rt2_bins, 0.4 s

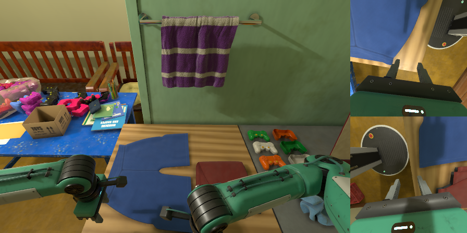R 283 -67 882, -1 0 -100, 100 0 -1, 49. L 365 238 882, 0 0 -100, -100 -1 0, 49. Base. Head 0 39. Camera 142 3 1453, 78 0 -63, 0 -100 0

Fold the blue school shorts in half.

0 128 128 128 128 128 128 142 128 128 128 128 128 128 141 179 151 126 128 128
